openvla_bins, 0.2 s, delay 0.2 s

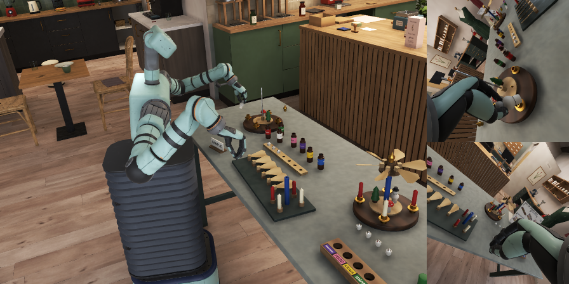R 74 42 1267, 10 88 46, 100 -9 -2, 0, tips 12 36 104, 18 44 105, 3 41 105. L 163 -225 2174, 21 80 56, -78 -21 59, 3, tips 13 -29 104, 14 -52 105, 6 -38 52. Base. Camera 928, -10 -89 -45

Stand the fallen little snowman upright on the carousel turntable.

128 128 128 128 128 128 0 128 128 128 128 128 128 128 128 128 139 132 118 150 139 113 0 128 128 128 128 128 128 128 128 128 128 128 128
